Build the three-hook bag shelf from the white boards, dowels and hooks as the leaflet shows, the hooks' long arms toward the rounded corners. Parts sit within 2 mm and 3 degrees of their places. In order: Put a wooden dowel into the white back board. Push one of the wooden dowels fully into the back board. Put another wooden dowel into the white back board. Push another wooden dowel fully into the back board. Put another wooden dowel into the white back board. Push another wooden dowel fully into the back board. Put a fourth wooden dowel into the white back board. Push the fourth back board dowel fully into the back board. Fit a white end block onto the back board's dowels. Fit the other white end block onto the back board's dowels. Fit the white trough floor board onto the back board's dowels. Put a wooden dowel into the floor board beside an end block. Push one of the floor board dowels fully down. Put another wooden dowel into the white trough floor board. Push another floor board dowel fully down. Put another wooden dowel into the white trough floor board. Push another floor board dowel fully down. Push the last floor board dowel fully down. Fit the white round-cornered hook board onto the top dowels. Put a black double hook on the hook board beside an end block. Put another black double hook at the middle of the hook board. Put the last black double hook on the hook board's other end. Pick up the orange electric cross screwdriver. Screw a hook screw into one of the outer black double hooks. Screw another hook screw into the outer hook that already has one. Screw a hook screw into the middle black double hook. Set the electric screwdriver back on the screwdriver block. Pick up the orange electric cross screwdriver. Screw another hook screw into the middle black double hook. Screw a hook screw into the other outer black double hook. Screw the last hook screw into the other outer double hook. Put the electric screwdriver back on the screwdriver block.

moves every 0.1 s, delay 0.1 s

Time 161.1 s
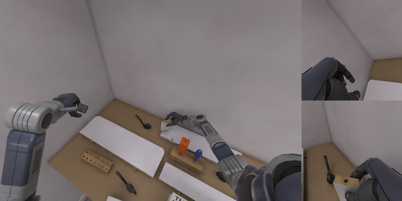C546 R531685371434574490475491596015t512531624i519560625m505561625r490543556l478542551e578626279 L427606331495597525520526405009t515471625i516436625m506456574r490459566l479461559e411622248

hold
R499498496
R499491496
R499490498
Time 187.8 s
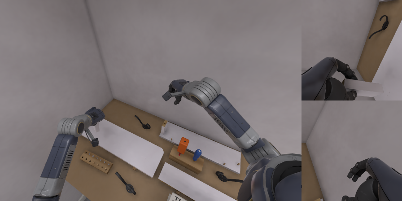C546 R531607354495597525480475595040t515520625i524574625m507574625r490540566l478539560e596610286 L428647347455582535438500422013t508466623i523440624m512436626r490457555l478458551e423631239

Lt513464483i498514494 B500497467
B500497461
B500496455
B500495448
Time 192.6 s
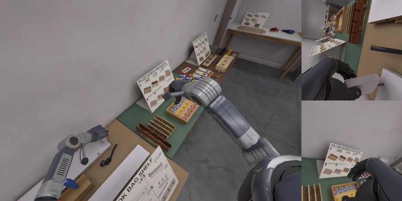C546 R531607354495597525480475595040t515520625i524574625m507574625r490540566l478539560e596610286 L426682345473582551411500454014t520468625i525437625m507440624r490457555l478458551e423632233

hold
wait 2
L501498499
hold
hold
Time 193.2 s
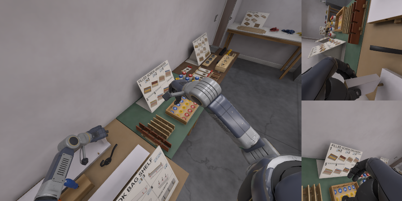C546 R531607354495597525480475595040t515520625i524574625m507574625r490540566l478539560e596610286 L426682345473582551411500454014t519468625i525438625m507440624r490457555l478458551e423632233

Lt500463482
hold
hold
L500500499500504503500
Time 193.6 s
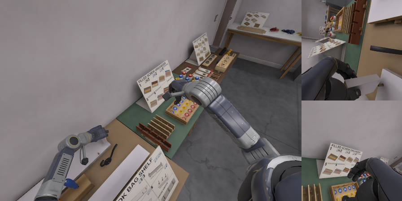C546 R531607354495597525480475595040t515520625i524574625m507574625r490540566l478539560e596610286 L426682345473582551411500454014t518468625i525438625m507440624r490457555l478458551e423632233

L499502499499507506500
L499502499498507506500
L499502499498506505500
hold
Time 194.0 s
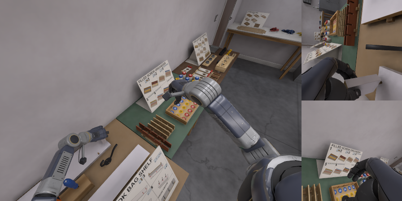C546 R531607354495597525480475595040t515520625i524574625m507574625r490540566l478539560e596610286 L426683345472581551408492462014t518468625i525438625m507440624r490457555l478458551e421631235

L500500499500501501500
hold
hold
L500500499
L500502498t499463483m497520489
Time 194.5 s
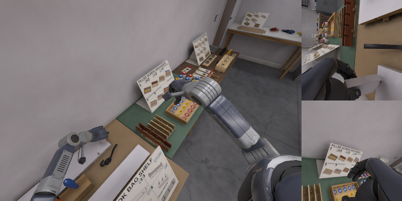C546 R531607354495597525480475595040t515520625i524574625m507574625r490540566l478539560e596610286 L426683345472581552407490464014t518468625i525438625m507440624r490457555l478458551e420630236

L500504498
L500505499
L500505499t501462482i497512496m494522487
L500506498
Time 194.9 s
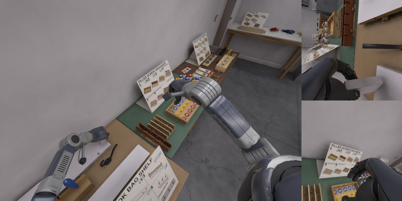C546 R531607354495597525480475595040t515520625i524574625m507574625r490540566l478539560e596610286 L425684345472581552407491464014t515469625i525440624m511440624r490457555l478458551e420630236

L500506498t505461482i498509497
Li498511496m498520489
Lt508461482m500519490
hold
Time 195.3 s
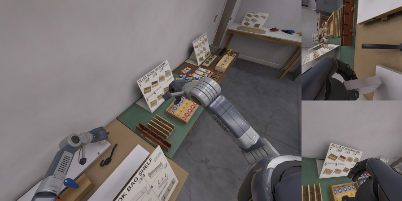C546 R531607354495597525480474595040t515520625i524574625m507574625r490540566l478539560e596610287 L425685346471580552407491464014t513469625i525440624m509439624r490457555l478458551e420631236

L500504499m494523487
L500497499e495497501
L500490499
L499489499t508461481m498520489
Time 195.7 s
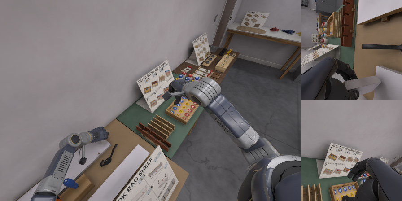C546 R531608354495597525480475595040t515520625i524574625m507574625r490540566l478539560e596610286 L426684345472581552407490464015t514469625i525439624m506440624r490457555l478458551e419630236

Lm499518490
hold
hold
L501502499500499502500t502462481i497516494m504512494
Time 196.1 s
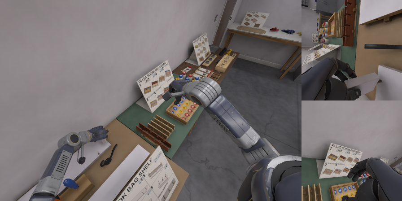C546 R531607354495597525480474595040t515520625i524574625m507574625r490540566l478539560e596610286 L426682345472581552407490464014t519468625i525436625m500442623r490457555l478458551e419630235

L502504499499498504500t500463482i497518494m505510496
L502502499500498503500t499463482m504512495
Lt498464482m502516492
Lt498465483m501518490
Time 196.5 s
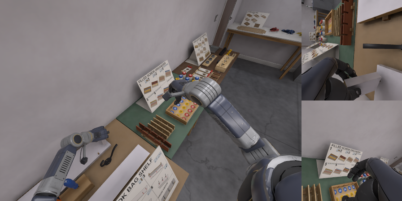C546 R531608354495597525480475595040t515520625i524574625m507574625r490540566l478539560e596610286 L426683345467580551409487462014t520467624i526436625m504439625r490457555l478458551e420630235

hold
L500500499
L500501499
L500502499
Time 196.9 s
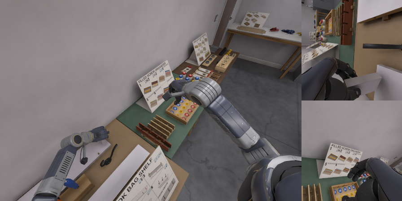C546 R531607354495597525480475595040t515520625i524574625m507574625r490540566l478539560e596610286 L426684345467580551409487462014t519467624i526436625m504439625r490457555l478458551e420631235

L500504498
L500505498t497465483m501519490
L500507498
L499508499
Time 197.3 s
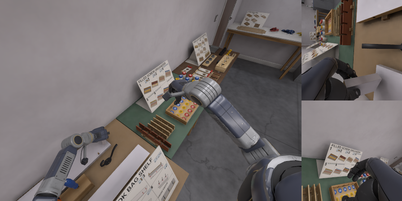C546 R531607354495597525480474595040t515520625i524574625m507574625r490540566l478539560e596610286 L426685345467579551409487462015t516468624i526438625m509439624r490457555l478458551e420631235

L498507499t503463482i497513495m494521489
Lt507462482i497510496
L497505499499500501500t509461482
Lt511461482m498520490
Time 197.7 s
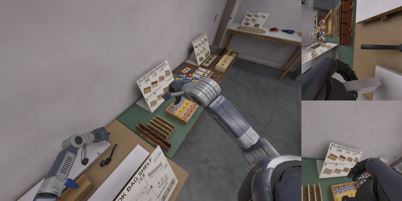C546 R531608354495597525480475595040t515520625i524574625m507574625r490540566l478539560e595610286 L426686345467579551409487462014t510469624i524440624m506439624r490457555l478458551e420631236

Li498512496
L499503498
L499496499
L499489499
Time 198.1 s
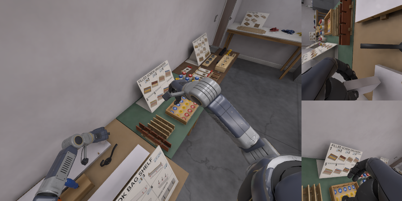C546 R531608354495597525480475595040t515520625i524574625m507574625r490540566l478539560e596610286 L426685345467580551409487462015t512469624i525439625m508439624r490457555l478458551e420631236

L499489499t508461481i497514494
hold
hold
hold
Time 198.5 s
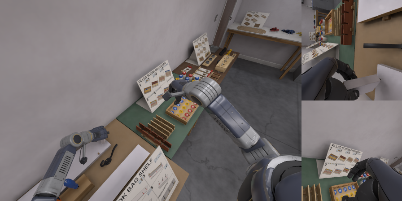C546 R531607354495597525480475595040t515520625i524574625m507574625r490540566l478539560e596610286 L426682345467580551409486462015t514468625i524438625m508439624r490457555l478458551e420631235

L501501499501498499500
L501503499503495498500t508462481i497516494
L500503499504495498500
L500501499503496498500
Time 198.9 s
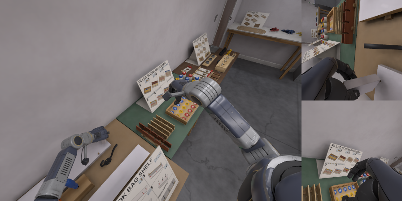C546 R531608354495597525480475595040t515520625i524574625m507574625r490540566l478539560e596610286 L426683345466579551410489457015t516468625i524437625m508439624r490457555l478458551e422631234

L500500499
L500500499501499500500
hold
hold
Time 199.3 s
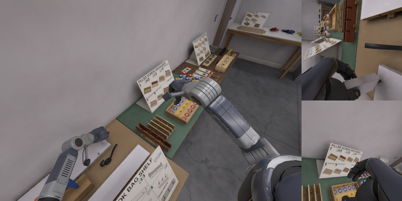C546 R531607354495597525480475595040t515520625i524574625m507574625r490540566l478539560e596610286 L426684345466578552411491455015t517468625i524437625m508439624r490457555l478458551e423632233

L500501498
L500503498
L500504498
L500504499
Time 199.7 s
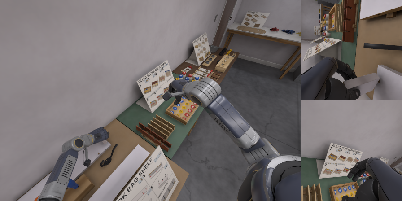C546 R531608354495597525480475595040t515520625i524574625m507574625r490540566l478539560e596610286 L426685345466578552411491454015t517468625i524437625m508439624r490457555l478458551e424633232

L500505499
L500507498
hold
L499507499
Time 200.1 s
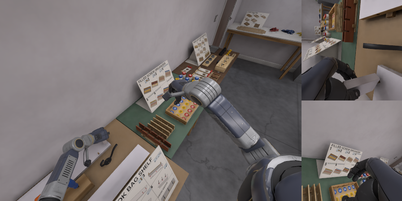C546 R531607354495597525480474595040t515520625i524574625m507574625r490540566l478539560e596610287 L426686345465578553411492454015t516468624i524437625m507439624r490457555l478458551e423633233

hold
hold
L499498498
L499491498
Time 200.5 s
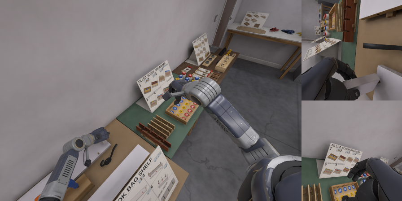C546 R531608354495597525480474595040t515520625i524574625m507574625r490540566l478539560e595610287 L426685345465578553411491454015t516468624i524437625m507439624r490457555l478458551e423633233

L499491500
L499495499
hold
hold
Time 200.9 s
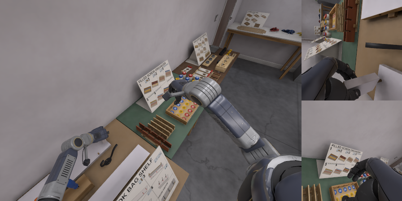C546 R531607354495597525480475595040t515520625i524574625m507574625r490540566l478539560e596610286 L426683345466578552411491454015t517468625i524437625m508440624r490457555l478458551e424632232

hold
hold
L500500499499503501500
L500501498498506503500
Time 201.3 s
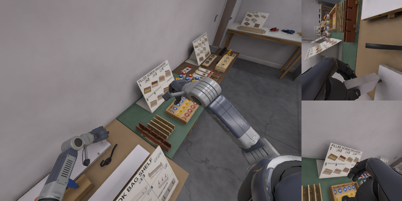C546 R531607354495597525480475595040t515520625i524574625m507574625r490540566l478539560e596610286 L426683345466578552411491455015t517468625i524437625m508440624r490457555l478458551e424633232

L500501498497506504500
L500500498498505503500
L500500498499503501500
hold
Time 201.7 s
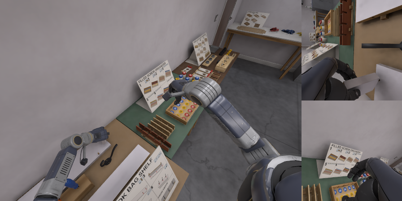C546 R531607354495597525480475595040t515520625i524574625m507574625r490540566l478539560e596610286 L426684344467578552408486463015t517468625i524437625m508440624r490457555l478458551e421631234

hold
Lt504462481
hold
L500501499
L500503499
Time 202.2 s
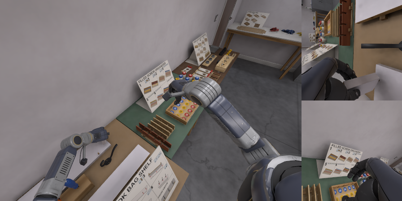C546 R531607354495597525480475595040t515520625i524574625m507574625r490540566l478539560e596610286 L426684344467579552408486463015t517468625i524437625m508439624r490457555l478458551e421631234

L500504499
L500504499
L500505498
L500507498
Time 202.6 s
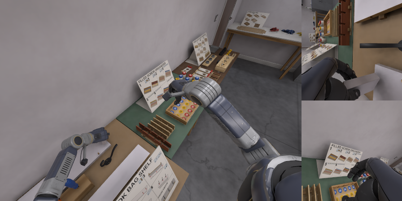C546 R531607354495597525480475595040t515520625i524574625m507574625r490540566l478539560e596610286 L426685345467578552408486463015t516468625i524437625m507439624r490457555l478458551e421631235

hold
hold
L500504498
L500506498t504470488i498513496m498514494
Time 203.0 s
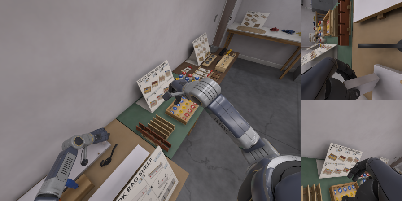C546 R531608354495597525480474595040t515520625i524574625m507574625r490540566l478539560e596610286 L426686345467578553408486463015t516468625i524437625m507439624r490457555l478458551e421631235

Lt501489497i499504499m499505498
L500504498t500501500i500499500m500499500
L500503499t501502500i500498500m501498500
L499501499t501502500i500497500m501496500
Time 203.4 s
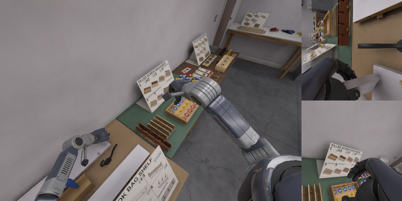C546 R531608354495597525480474595040t515520625i524574625m507574625r490540566l478539560e596610286 L426687345467578553408486463017t516470625i524436625m507439624r490457555l478458551e421631235

L499497499t501503500i500496500m501496500
L500495498t499512499i500489500m500488500r500502504l501502502
L500492498t499510499i500491500m499491501r500501503l500501503
L500486498t499506500i500495500r500502507l501502506
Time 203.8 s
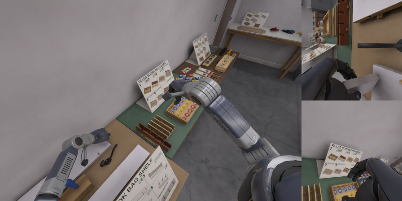C546 R531607354495597525480475595040t515520625i524574625m507574625r490540566l478539560e596610286 L426687344467579552408486463028t516475625i524431625m508433624r490457556l478459551e421631234

L500476499m499498501r500501504l500501504e492497500
L500469500499500500500
L498476502493498497500r500500502l500500502
L499488503486496494500
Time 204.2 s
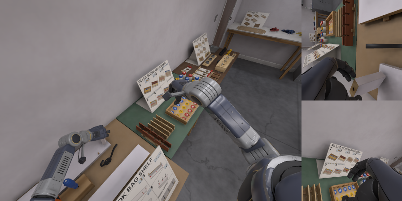C546 R531607354495597525480475595040t515520625i524574625m507574625r490540566l478539560e596610286 L426677344467579552408485463040t515481625i524426625m507426625r490459562l478461556e419630234

L498495504484495493500r500500502
L498498504484494493500r500500502l500500502
L498498503483494493500
L498498503483495493500r500500502
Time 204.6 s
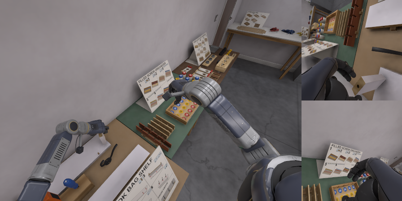C546 R531607354495597525480475595040t515520625i524574625m507574625r490540566l478539560e596610286 L425675345472591530410486460040t515481625i524426625m507426625r490459564l478461558e412624246

L498498503484495493500l501500500
L498498504485495493500
L498499504486495494500
L498499502488496495500
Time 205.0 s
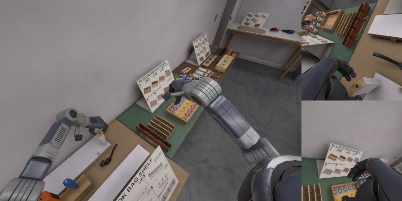C546 R531607353495597525480475595040t515520625i524574625m507574625r490540566l478539560e596610286 L424675346481598505411485456040t515481625i524426625m507426625r490460566l479461559e410615259

L499499500493497497500
L500499499498499499500
hold
hold
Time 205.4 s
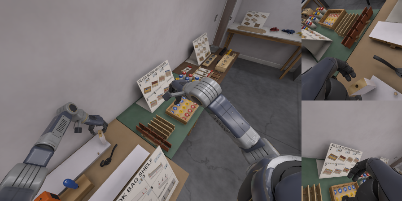C546 R531607353495597525480475595040t515520625i524574625m507574625r490540566l478539560e596610285 L424675347486599492412484455040t515481625i524426625m507426625r490460566l479461559e411611265

hold
hold
L500510499500501500500
L500520499
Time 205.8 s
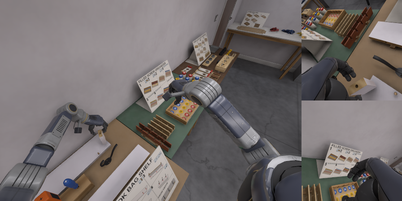C546 R531607353495597525480475595040t515520625i524574625m507574625r490540566l478539560e596610286 L424675347486599493412484455040t515481625i524426625m507426625r490460566l479461559e411611266

L501518498500501500500
L500511498
L500505499501501500500
hold
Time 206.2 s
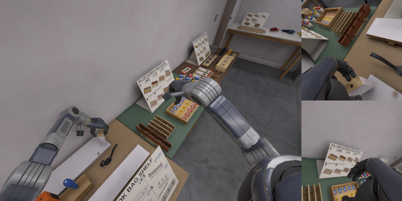C546 R531607353495597525480475595040t515520625i524574625m507574625r490540566l478539560e596610286 L424682347486599492412484456040t515481625i524426625m507426625r490460566l479461559e413612267

hold
Lt500495500i500504500m500505500
L500499498t500494500i500505500
Lt500494500m500505500
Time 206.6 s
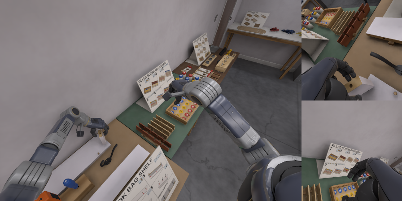C546 R531607353495597525480475595040t515520625i524574625m507574625r490540566l478539560e596610286 L424682347486599493411485456035t515478625i524428625m507428625r490460566l479461559e413612267

Lt500494500i500505500m500505500
Lt500495500i500504500m500505500
Lt499495500i500504500m500505500
Lt499495500i500505500m500501500
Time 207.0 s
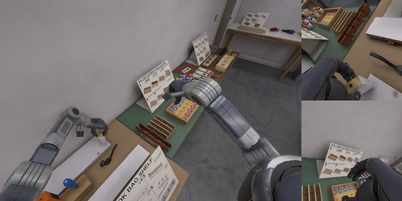C546 R531607353495597525480475595040t515520625i524574625m507574625r490540566l478539560e596610286 L424682347486599493411485456023t516471625i524433625m507434626r490460566l479461559e413612267

Lt500495499i500505500
Li499500500
Lt501489497i499504499m499507498r500500499l500500499
Lt502480493i498510497m499512496r500500497l500500497
Lt503473489i498515495m499516493
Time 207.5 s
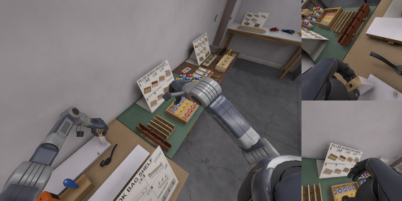C546 R531607353495597525480475595040t515520625i524574625m507574625r490540566l478539560e596610286 L424682347486599493411485456018t515468624i524435626m506435626r490460566l479461559e413612267

Lr500500497
Lt503473489r500500497l501499498
Li498514495l501499498
Lr500500497l500499498
hold
